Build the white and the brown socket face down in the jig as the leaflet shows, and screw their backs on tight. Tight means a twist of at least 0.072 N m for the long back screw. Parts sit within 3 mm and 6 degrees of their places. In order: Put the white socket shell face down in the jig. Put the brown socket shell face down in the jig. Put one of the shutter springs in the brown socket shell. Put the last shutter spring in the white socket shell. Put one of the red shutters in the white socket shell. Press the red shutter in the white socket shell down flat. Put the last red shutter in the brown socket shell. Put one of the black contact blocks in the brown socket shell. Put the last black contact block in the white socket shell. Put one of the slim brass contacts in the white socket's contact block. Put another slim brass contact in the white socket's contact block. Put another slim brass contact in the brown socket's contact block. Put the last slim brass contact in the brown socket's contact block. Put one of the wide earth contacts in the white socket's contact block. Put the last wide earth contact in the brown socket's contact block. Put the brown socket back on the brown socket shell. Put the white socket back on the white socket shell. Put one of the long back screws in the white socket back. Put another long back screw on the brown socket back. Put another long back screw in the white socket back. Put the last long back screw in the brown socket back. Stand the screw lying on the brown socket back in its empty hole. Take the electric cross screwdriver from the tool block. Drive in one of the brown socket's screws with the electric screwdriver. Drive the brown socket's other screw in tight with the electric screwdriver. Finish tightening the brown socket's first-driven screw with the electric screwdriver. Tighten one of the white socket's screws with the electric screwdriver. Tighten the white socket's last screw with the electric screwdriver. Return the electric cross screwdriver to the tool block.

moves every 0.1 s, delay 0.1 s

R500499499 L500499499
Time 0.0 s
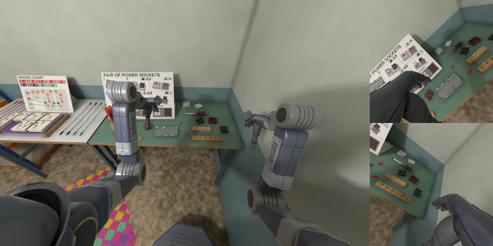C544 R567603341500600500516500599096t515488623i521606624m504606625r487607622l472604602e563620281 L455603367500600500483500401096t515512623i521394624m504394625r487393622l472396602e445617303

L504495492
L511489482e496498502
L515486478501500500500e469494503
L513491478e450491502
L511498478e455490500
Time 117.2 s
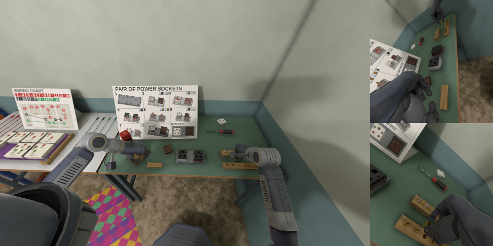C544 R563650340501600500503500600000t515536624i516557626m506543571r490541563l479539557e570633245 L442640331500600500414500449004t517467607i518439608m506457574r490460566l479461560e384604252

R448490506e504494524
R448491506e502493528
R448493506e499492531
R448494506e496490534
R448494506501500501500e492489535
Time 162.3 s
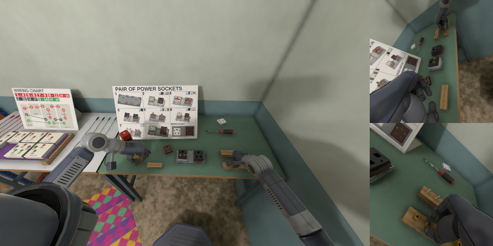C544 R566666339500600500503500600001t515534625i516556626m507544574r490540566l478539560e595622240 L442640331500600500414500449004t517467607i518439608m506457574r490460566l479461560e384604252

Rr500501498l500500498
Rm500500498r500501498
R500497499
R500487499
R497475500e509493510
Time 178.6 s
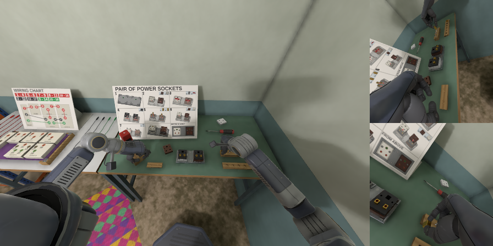C544 R544644347500600500506500600001t515535625i516560625m506543571r490541562l479540556e592617264 L442640331500600500414500449004t517467607i518439608m506457574r490460566l479461560e384604252

R450497508500499501500e477493535
R450498509e474491534
R450499509e471491532
R451500508501499500500e468490529
R451501508e467490526
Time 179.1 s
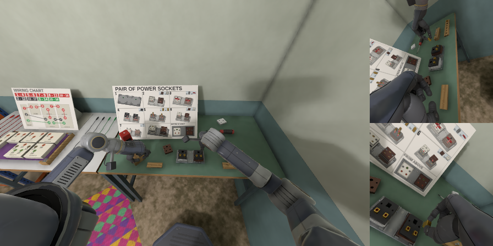C544 R516642352500600499505501600001t515535625i516560625m506543571r490541562l479540556e578612283 L442640331500600500414500449004t517467607i518439608m506457574r490460566l479461560e384603252

R453504508e466490522
R463513505500499501500
R475522503
R488527501
R496525500
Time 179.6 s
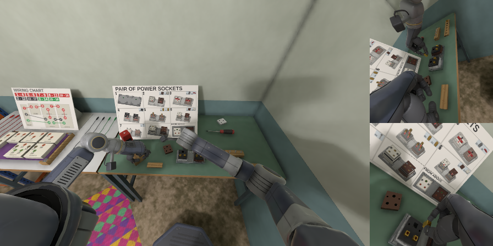C544 R494648356500600499503501600001t515535625i516560625m506543571r490541562l479540556e563609292 L442640331500600500414500449004t517467607i518439608m506457574r490460566l479461560e385603252

R500515499501500500500
hold
R501500499
hold
hold
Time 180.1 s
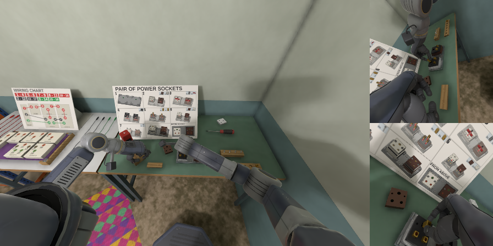C544 R493656356500600500503500600001t515535625i516560625m506543571r490541562l479540556e561611291 L442640331500600500414500449004t517467607i518439608m506457574r490460566l479461560e384604252

hold
hold
R502498499
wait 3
R500503500500502500500
R499508500500504500500
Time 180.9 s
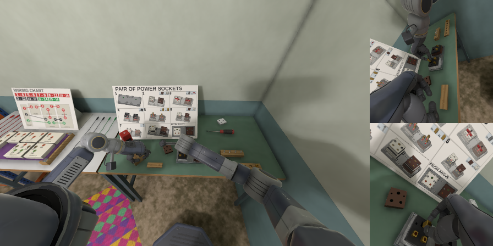C544 R493655356500600500503500600001t515535625i516560625m506543571r490541562l479540556e561611291 L442640331500600500414500449004t517467607i518439608m506457574r490460566l479461560e384604252

R499510499500503500500
R500509499
R501506499
hold
hold
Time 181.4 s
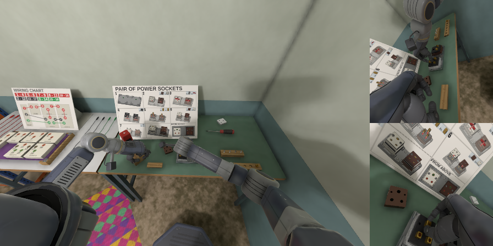C544 R492660357500600500507500600001t515535625i516560625m506543571r490541562l479540556e559612290 L442640331500600500414500449004t517467607i518439608m506457574r490460566l479461560e384603252

Rt500502500i500499500
Rt500499500i500499500
Rt500498500i500502500
Rt500497500i500503500
Rt500496500i499504500
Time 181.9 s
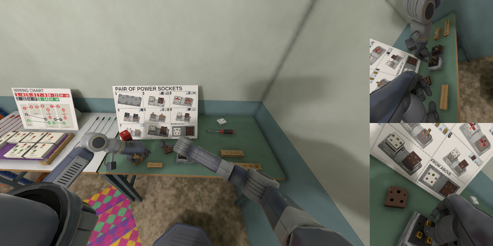C544 R492660357500600500507500600002t515535625i516560625m506543571r490541562l479540556e559612290 L442640331500600500414500449004t517467607i518439608m506457574r490460566l479461560e384604252

hold
Rt500496500i500501500
Rt500496501
R501493499t500496501
R501479499t500496501e502492507
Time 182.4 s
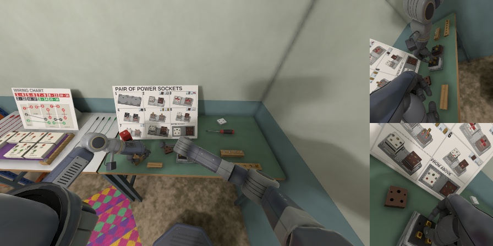C544 R492660357500600500507500600006t515532624i516563625m506543571r490541562l479540556e559612290 L442640331500600500414500449004t517467607i518439608m506457574r490460566l479461560e384604252

R508466498t500496500i499502500m500500502r500500501l500500501e509490507
R521461495t500498500r500500502l500500502e518493503
R536467492m500500502l500499502e527499494
R548480491m500500502r500500502l500500501e535505484
R554490490l500500501e537508476
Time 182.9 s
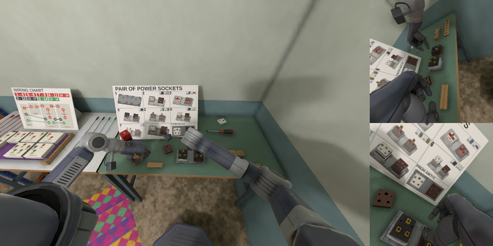C544 R504643355500600500507500600011t515528625i515565625m506543573r490541564l478539558e567610291 L442640331500600500414500449004t517467607i518439608m506457574r490460566l479461560e385603252

R555495489500499500500l501500501e536509471
R555496488r500499501e534508468
R555497488
R555498489499499500500
R555499489e524504465
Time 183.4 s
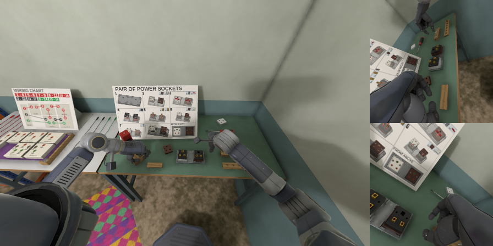C544 R533641349499600500506500600011t515528625i515565626m506543574r490540566l479539559e586615274 L442640331500600500414500449004t517467607i518439608m506457574r490460566l479461560e384604252

R555501489e522502465
R555501489e518502465
R555502489e515502466
R555503489500499500500e513500467
R554505489e511498469
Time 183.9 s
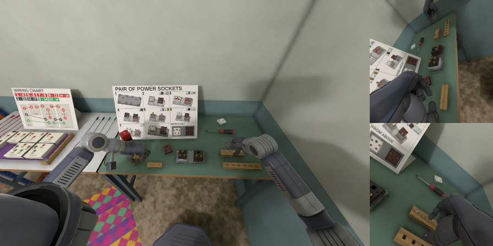C544 R563642344499600500505500600011t515528625i515565626m506543574r490540566l479539559e597617254 L442640331500600500414500449004t517467607i518439608m506457574r490460566l479461560e384603252

R554505489
R554507489500499499500
R554509490
R547515491
R534524493500500500500e500500487
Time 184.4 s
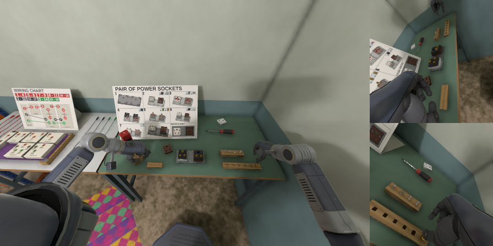C544 R590645339500600500503500600011t515528625i515565626m506543574r490540566l479539559e601616239 L442640331500600500414500449004t517467607i518439608m506457574r490460566l479461560e384603252

R520530495
R509530497
R501523499
R500510499
R500502499
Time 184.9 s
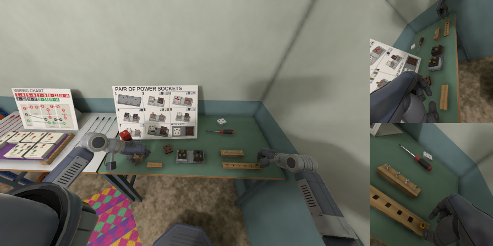C544 R600660337500600500503500600011t515528625i515565626m506543574r490540566l479539559e599618234 L442640331500600500414500449004t517467607i518439608m506457574r490460566l479461560e384604252

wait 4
R499499499
hold
R499500499
hold
hold
R499505500
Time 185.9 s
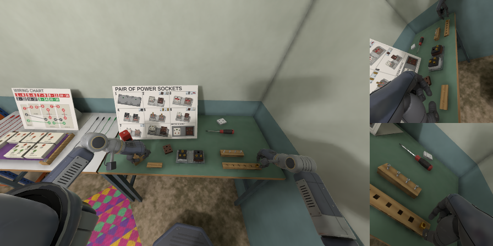C544 R600660337500600500503500600011t515528625i515565626m506543574r490540566l479539559e598619234 L442640331500600500414500449004t517467607i518439608m506457574r490460566l479461560e384604252

R499511501
R499513500
R500512499
R500507499
R500502499
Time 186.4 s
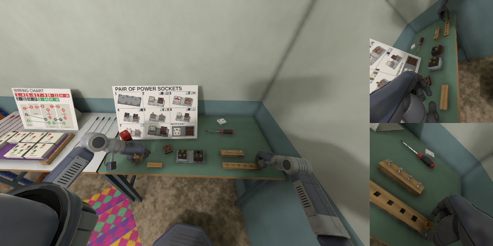C544 R600666338500600500503500600011t515528625i515565626m506543574r490540566l479539559e596620234 L442640331500600500414500449004t517467607i518439608m506457574r490460566l479461560e384604252

hold
Rt500507499i500495500
hold
Rt501506500i501494500
Rt501504500i501494500
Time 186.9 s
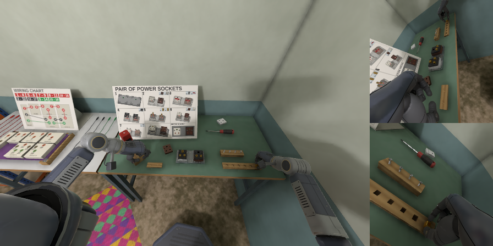C544 R600666338500600500503500600004t515533624i515561626m506543574r490540566l479539559e596620234 L442640331500600500414500449004t517467607i518439608m506457574r490460566l479461560e384604252

Rt500504500i501494500
Rt500503499i500497499
Rm500500498r500501498l500500499
Rl500500498
Rm500500497r500500498l500500498
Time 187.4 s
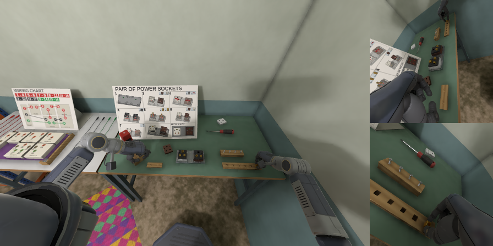C544 R600666338500600500503500600001t515534625i516559626m506543573r491541564l479540558e596620234 L442640331500600500414500449004t517467607i518439608m506457574r490460566l479461560e384604252

Rr499500498
hold
R500497499
R500486499
R497474500e510492503
R485467503
R471466506
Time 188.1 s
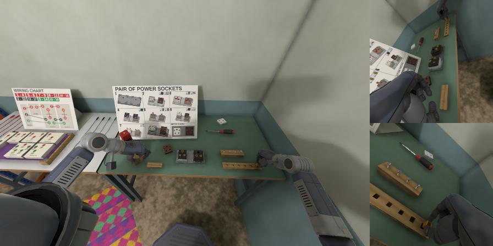C544 R599660338500600500503500600001t515535624i516559626m506544571r490540563l479540557e598619235 L442640331500600500414500449004t517467607i518439608m506457574r490460566l479461560e384604252

R459473509
R452483510e499500522
R448489510e497500524
R448490510
R448491510
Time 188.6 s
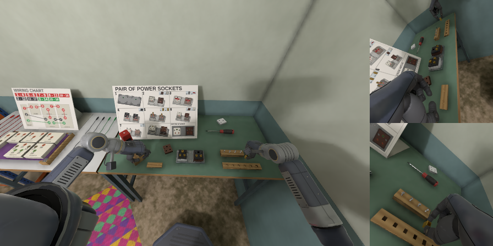C544 R577648343500600500503500600001t515535624i516559626m506544571r490540563l479540557e599618244 L442640331500600500414500449004t517467607i518439608m506457574r490460566l479461560e384603252

R449493510
R449494511e490497534
R448495511e488495536
R448496511e484495536
R448497510e481494536
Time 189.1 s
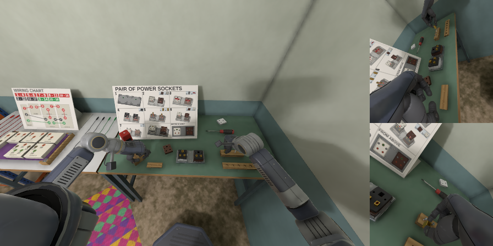C544 R549645349500600500503500600001t515535624i516559626m506544571r490540563l479540557e593617262 L442640331500600500414500449004t517467607i518439608m506457574r490460566l479461560e384603252

R449498510e478493536
R450501510e476493533
R457509508e476496524
R467518506e479500514
R481525503e487505503
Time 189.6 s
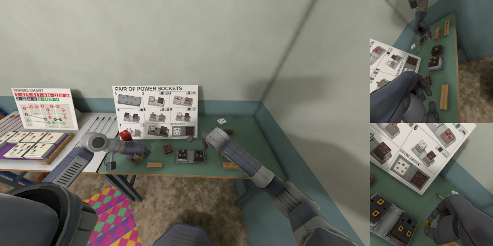C544 R522646355500600499503501600001t515535624i516559626m506544571r490540563l479540557e581614280 L442640331500600500414500449004t517467607i518439608m506457574r490460566l479461560e384603252

R493526500e494507496
R500516499
hold
R501500499
hold
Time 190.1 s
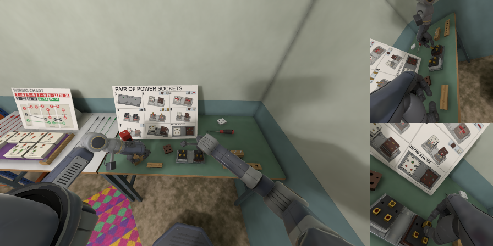C544 R516655356500600500503500600001t515535624i516559626m506544571r490540563l479540557e577616280 L442640331500600500414500449004t517467607i518439608m506457574r490460566l479461560e384603252

hold
hold
R502499499
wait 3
R500503499
R500507500
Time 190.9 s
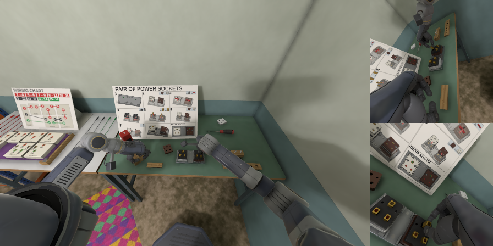C544 R517656356500600500503500600001t515535624i516559626m506544571r490540563l479540557e577616280 L442640331500600500414500449004t517467607i518439608m506457574r490460566l479461560e384603252

R500510500
R500510499
hold
hold
hold
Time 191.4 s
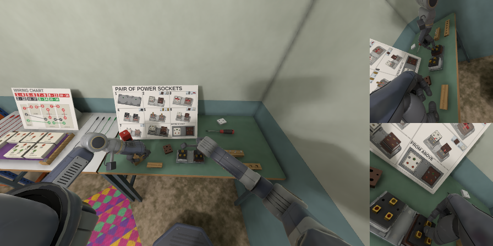C544 R516660356500600500503500600001t515534624i516559626m506544571r490540563l479540557e576617279 L442640331500600500414500449004t517467607i518439608m506457574r490460566l479461560e384603252

hold
R501501499t500502499l500500499
Rt500501500i500499500l500500499
Rt500499500i500501500l500500501
Rt500498500i500503500l500500501
Rt500497500i499504500
Rt500496500i499505500
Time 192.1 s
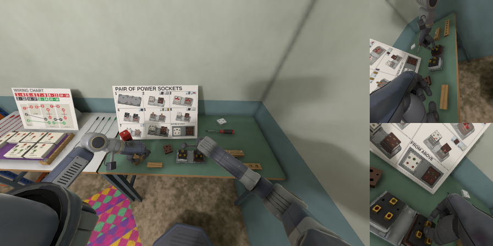C544 R516660356500600500503500600003t515533624i516559625m506543571r490541563l478540557e576617279 L442640331500600500414500449004t517467607i518439608m506457574r490460566l479461560e384603252

hold
Rt500496500i499505500
R501498498i500501500
R500489498
R500478499t500499500m500500501r500500501
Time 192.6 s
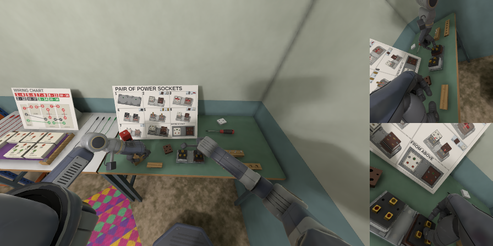C544 R517660356500600500503500600009t515530624i515564625m506543571r490541563l478540557e576617279 L442640331500600500414500449004t517467607i518439608m506457574r490460566l479461560e384603252

R501473500t500501500m500500502r500500502l501500501
R501474500m500500502
R501484499m500500502r500500502l501500501
Rt500501500l500500501e502496503
hold
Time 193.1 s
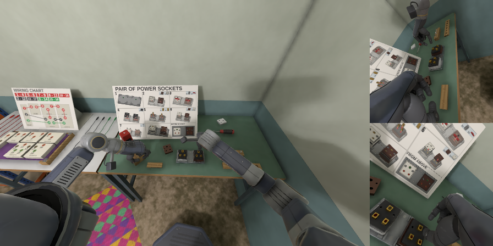C544 R516648356500600500503500600009t515529624i515563625m506543573r490540565l479540558e577614282 L442640331500600500414500449004t517467607i518439608m506457574r490460566l479461560e384603252

Rm500500501
hold
Rt500496501i500506501m500500504
Rt500483502i501518502m499505522
Rt500469501i503531501m497527543
Rt500465498i507532498m498556543
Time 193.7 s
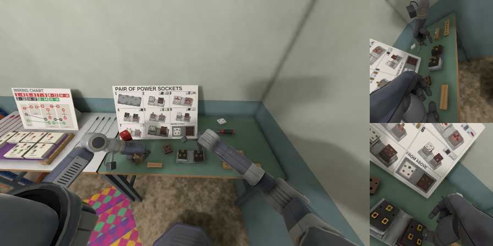C544 R517648356500600500503500600018t515524625i516571627m506543582r490540565l478539559e577614282 L442640331500600500414500449004t517467607i518439608m506457574r490460566l479461560e384604252

Rt500474497m501551525r500500501
Ri505511497m503534506
Ri502505499m502514500
Rm501507500
hold
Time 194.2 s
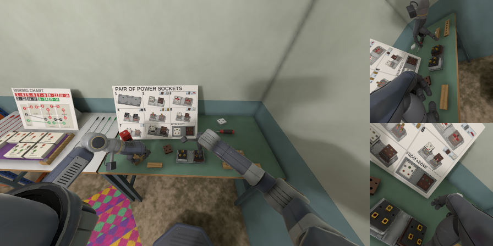C544 R517648356500600500503500600096t515488623i523605624m506604625r490540566l478540559e577614282 L442640331500600500414500449004t517467607i518439608m506457574r490460566l479461560e384604252

R499499499t500508501i500494501m500496500 L500498500500499500500
R488499501500497500500t500510502i500488501m500488500 L497489504500495500500
R475499505500493500500t500509501i500488501m500488500 L493479509500490500500
R462500508500490500500t500506500i500495500m500495500 L490471514500485500500
R454500510501487500500t500502500i500501500e477486523 L488466516500483500500e490484512
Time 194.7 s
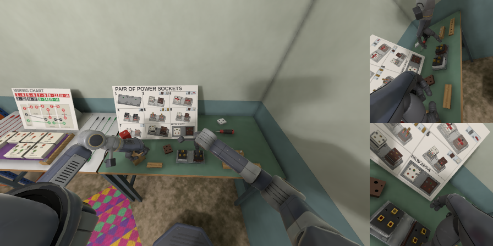C544 R511648357500600499498501600083t515497624i523594626m506596625r490540566l478540559e574613285 L440636333500600500418500443004t517467607i518439608m506457574r490460566l479461560e383602253

R451501510501487501500t500502501i500499500m500498500r500500499l501500499e474485523 L487465517500483500500e490481513
R451501510500487501500t500502500r501500500l501500500e470485520 L487465517500483500500e491481514
R450503509500487501500t500504500i500499500m500499500r500500499e466486518 L488465516501482500500e492481515
R451506509501488500500r500500498l500500499e464486515 L488466516501482500500e492479516
R456511509501489500500t500499500i501500500m500499500r499500500l500500501 L488467516500482500500
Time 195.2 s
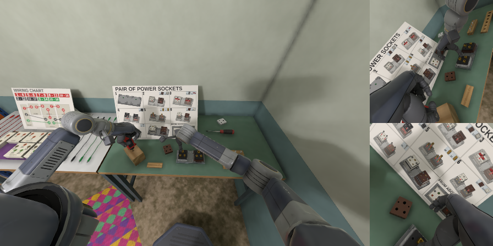C544 R484650363500600499474501597076t515502625i523593626m506593625r490540566l479539559e559605296 L433617343500600500441500419004t517467607i518439608m506457574r490460566l479461560e379592260

R463516508501490501500m500499500r500500501 L488467517500482500500
R477522504501493501500 L488467517500483500500
R491524501 L488467516500483500500
R499517499 L490470514500484501500
L492475512500487501500e498477513
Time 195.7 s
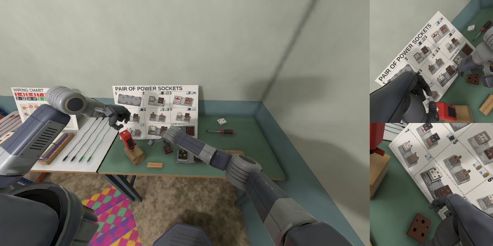C544 R468658366501600500460501592076t515501625i524593626m506593625r490540566l479539560e544602298 L427601351501600500468500405004t517467607i518439608m506457574r490460566l479461560e376580269

L495485507501492500500
hold
L500499499
hold
R501500499
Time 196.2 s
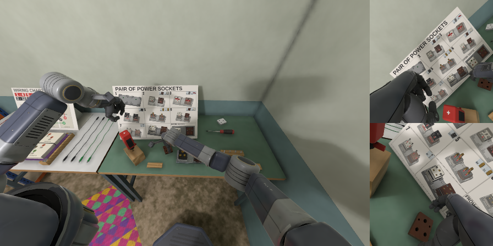C544 R468661367500600500460500592076t515501625i524593626m506592625r490540566l479539560e544603298 L423593356500600500484500401004t517467607i518439608m506457574r490460566l479461560e375574273

R501506500
R501514500
R501517499
R501516499
R501510499
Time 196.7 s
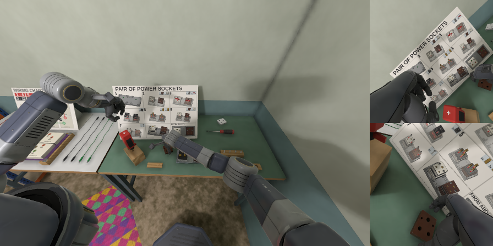C544 R468667367500600500460500592076t515501625i524593626m506592625r490540566l479539560e542604297 L423593356500600500484500401004t517467607i518439608m506457574r490460566l479461560e375574273

hold
hold
Rt500502500i499498500m500497500
Rt500510500i499489500m500488500
Rt500511500i500489500m500488500
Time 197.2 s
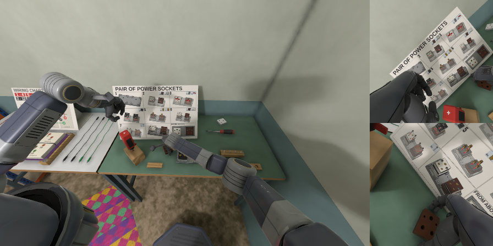C544 R468669367500600500460500592075t515502625i524592626m506592625r490540566l479539560e541605296 L423593356500600500483500401004t517467607i518439608m506457574r490460566l479461560e375574273

Rt500510500i500489500m500488500
Rt500509500m500495500
Rt500500499i500500499m500499500
Rt500506500i500499500m500497499r500500499l500500499
Rt501512499i500495499m500494498r500500497l500500497
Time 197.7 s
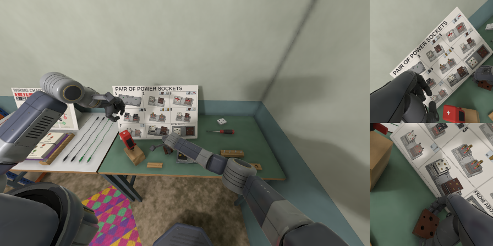C544 R468669367500600500460500592057t515509624i524581625m506581626r490540566l479539560e541605296 L423593356500600500483500401004t517467607i518439608m506457574r490460566l479461560e375574273

Rt501515499i499494500m500493498l501500497
Rt501516498i499492499m500491498r500500497
Rr500500497l501501498
Rl500500498
Rr500500497l500500498
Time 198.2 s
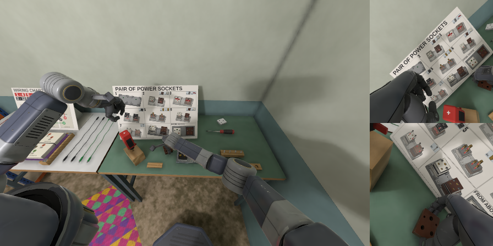C544 R468669367500600500460500592054t515511624i523580625m506580625r490540562l479540556e541605296 L423593356500600500483500401004t517467607i518439608m506457574r490460566l479461560e375574273

R501497499t500515499l500500498
R501488499r500501497l500501498
R503476498500501500500
R516470495500504500500r500501498l500501498e521497504
R531470490500507500500e533501501
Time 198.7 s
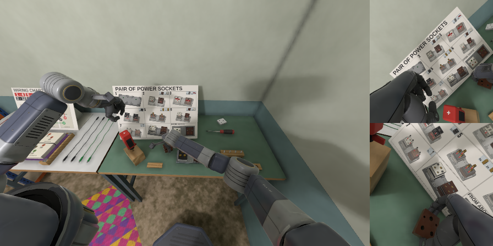C544 R469663366500600500461500592054t515511625i523580625m506580625r490541558l479541553e543604297 L423593356500600500483500401004t517467607i518439608m506457574r490460566l479461560e375574273

R541475487499510500500
R545481485499512500500r499501499l500501499
R548485484500512500500
R548487484500512500500e533511484
R548489484499512499500e530509483
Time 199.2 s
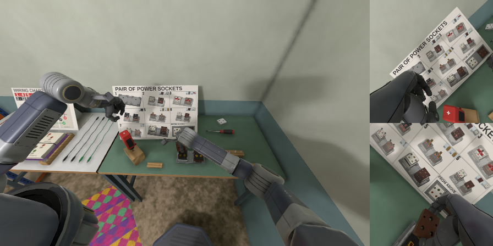C544 R492651360499600501481499598054t515511625i523580625m506580625r490542556l478542551e562609293 L423593356500600500483500401004t517467607i518439608m506457574r490460566l479461560e375574273

R549491484499512499500e527510481
R547497484499512500500e524512478
R542504486499511500500e519512477
R527514491499507499500
R512521495
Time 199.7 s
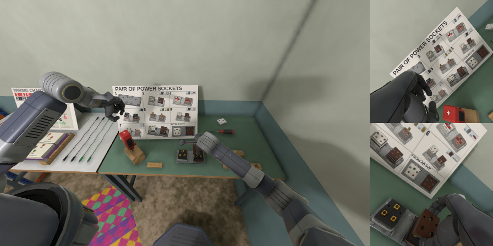C544 R515649353499600500502500600054t515511625i523580625m506580625r490542556l478542551e577615281 L423593356500600500483500401004t517467607i518439608m506457574r490460566l479461560e375574273

R504516498
R501506499
hold
hold
R500504499
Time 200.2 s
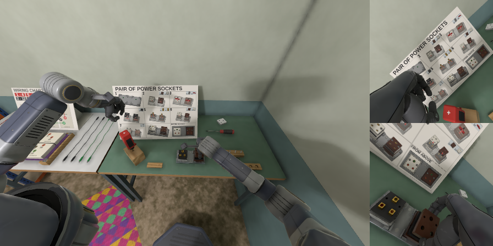C544 R517655352500600500503500600054t515511625i523580625m506580625r490542556l478542551e577617277 L423593356500600500484500401004t517467607i518439608m506457574r490460566l479461560e375574273

R500508500501500500500
hold
R501501499
hold
hold
R500503499
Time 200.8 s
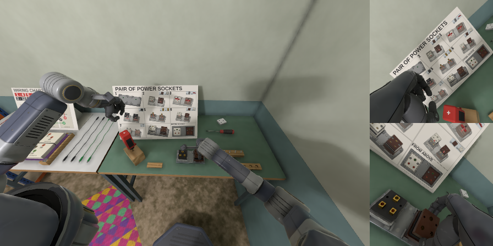C544 R516657353500600500503500600054t515511625i523580625m506580625r490542556l478542551e577618276 L423593356500600500483500401004t517467607i518439608m506457574r490460566l479461560e375574273

R500507499
R501506499
hold
hold
hold
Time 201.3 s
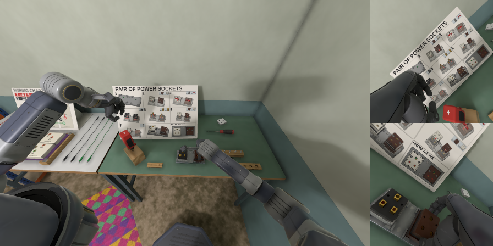C544 R516659353500600500503500600055t515510625i524580625m506580625r490542556l478542551e577619276 L423593356500600500483500401004t517467607i518439608m506457574r490460566l479461560e375574273

Rt500508500i500497500m500496500
Rt500501500i500500501m500499500
Rt500499500i500502500m500501500
Rt500497500i500503500m500503500
Rt500496500i500504500m500504500
Rt500495500i500506500m500507500r500500502l500499501
Rt500498500r500500504l501498505
Rr500499503l500499503
R500493499r500499506l501499505 L506502495
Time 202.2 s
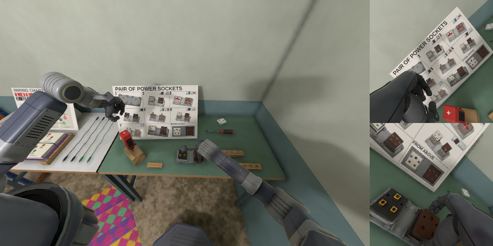C544 R517660353500600500503500600068t515505625i524587625m507588625r490542559l478541554e577619276 L423593356500600500483500401004t517467607i518439608m506457574r490460566l479461560e375574273

R500484499l501499504 L515506488
R506476496500501500500r500499505e507493505 L525511481
R516472489500503500500r500500502e512495498 L533516475
R526473483500504500500r500500501l500500501e515500489 L537519472
R532479478500504500500e517504481 L538520472
